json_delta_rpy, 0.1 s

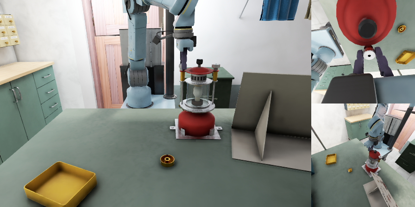R 467 228 257, 0 1 -100, 100 8 0, 26. Base. Camera 1184 180 405, -92 -7 -39, -6 100 -3

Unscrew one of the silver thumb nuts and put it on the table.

{"arm": {"position": {"x": 0.8, "y": -2.0, "z": 0.0}, "rotation": {"roll": -0.2, "pitch": 0.4, "yaw": 10.3}, "grip": 0.24}}
